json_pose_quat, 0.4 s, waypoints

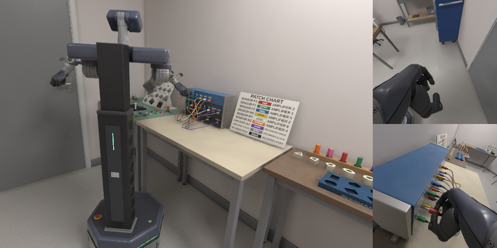R 584 -346 191, 23 -29 -93, -71 -70 4, 1, tips 18 36 105, 18 59 107, 6 45 62, -10 43 55, -22 42 50. L 352 635 248, 34 28 -90, 85 -49 17, 11, tips 17 -28 107, 17 -66 107, 6 -43 74, -10 -41 66, -22 -39 59. Base. Camera -1150 -421 496, 95 3 -30, 5 -100 6
{"right": {"position": [0.584, -0.346, 0.191], "rotation": [0.091, 0.908, -0.374, 0.166], "gripper": 0.001, "thumb": [0.018, 0.036, 0.105], "index": [0.018, 0.059, 0.107], "middle": [0.006, 0.045, 0.062], "ring": [-0.010, 0.043, 0.055], "little": [-0.022, 0.042, 0.050]}, "left": {"position": [0.352, 0.635, 0.248], "rotation": [0.032, -0.834, -0.504, -0.224], "gripper": 0.011, "thumb": [0.017, -0.028, 0.107], "index": [0.017, -0.066, 0.107], "middle": [0.006, -0.043, 0.074], "ring": [-0.010, -0.041, 0.066], "little": [-0.022, -0.039, 0.059]}, "base": [0.000, 0.000, 0.000]}

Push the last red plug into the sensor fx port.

{"right": {"position": [0.589, -0.352, 0.191], "rotation": [0.088, 0.908, -0.374, 0.164], "gripper": 0.000, "thumb": [0.019, 0.044, 0.101], "index": [0.019, 0.051, 0.103], "middle": [0.006, 0.044, 0.062], "ring": [-0.010, 0.043, 0.056], "little": [-0.021, 0.042, 0.050]}, "left": {"position": [0.351, 0.635, 0.248], "middle": [0.006, -0.044, 0.075], "ring": [-0.010, -0.041, 0.065]}}
